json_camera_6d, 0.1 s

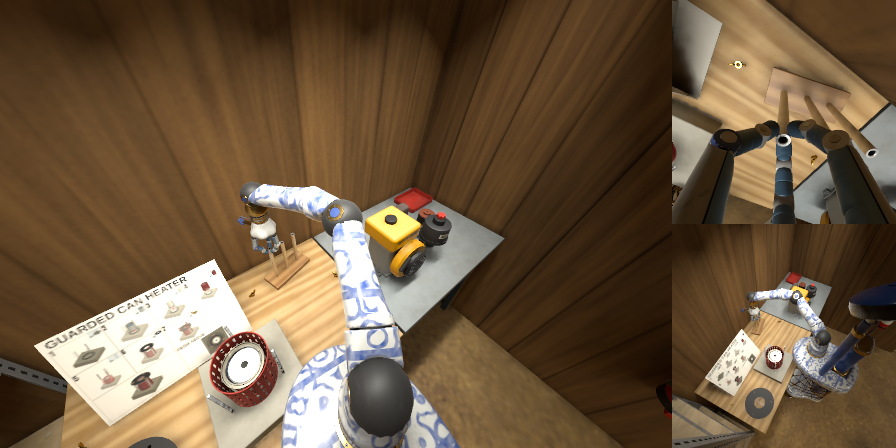R -255 95 858, 1 75 66, 76 -44 48, 11, tips 0 -14 147, 11 6 147, -11 6 148. Base. Camera 842, 0 -75 -67
{"arm": {"position": [-0.255, 0.095, 0.858], "rotation": [-0.651, -0.501, 0.571, 0.759, -0.438, 0.482], "gripper": 0.011, "thumb": [0.000, -0.014, 0.147], "index": [0.011, 0.006, 0.147], "middle": [-0.011, 0.006, 0.148]}, "base": [0.000, 0.000, 0.000]}

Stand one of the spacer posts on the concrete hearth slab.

{"arm": {"position": [-0.255, 0.067, 0.823], "rotation": [-0.657, -0.497, 0.567, 0.754, -0.442, 0.487], "gripper": 0.000, "thumb": [0.000, -0.009, 0.145], "index": [-0.002, 0.001, 0.141], "middle": [0.002, 0.001, 0.141]}, "base": [0.000, 0.000, 0.000]}
